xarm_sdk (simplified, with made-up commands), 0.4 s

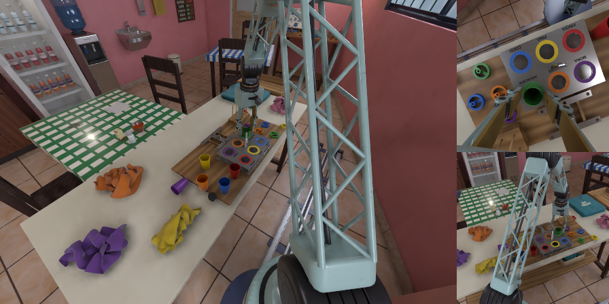R 762 -215 96, -1 0 -100, -6 100 0, 63. Base. Head -22 44. Camera 56 179 700, 66 -27 -70, -38 -93 0
arm.set_servo_cartesian([761.9, -215.1, 96.0, -179.9, -0.3, -176.3])
arm.set_gripper_position(305)
base.move(0.0, 0.0, 0.0)
head.move(-22.1, 44.5)

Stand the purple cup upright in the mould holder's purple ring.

arm.set_servo_cartesian([762.0, -215.2, 105.9, -179.9, -0.3, -176.3])
arm.set_gripper_position(309)
base.move(0.1, -0.1, 0.0)
head.move(-22.0, 44.5)
